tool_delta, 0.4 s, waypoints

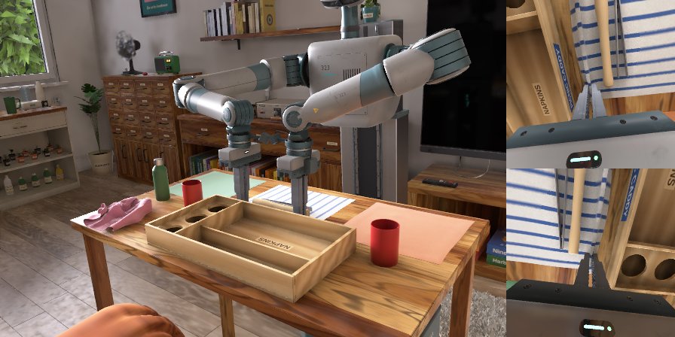R -58 437 1154, -2 100 -3, -64 -4 -76, 7. L 95 436 1026, -2 100 -3, 64 4 77, 7. Base. Camera 460, -2 28 96, 100 6 0

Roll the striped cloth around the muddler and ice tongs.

R500482475480500500498 L500518475520501500498 B500500500
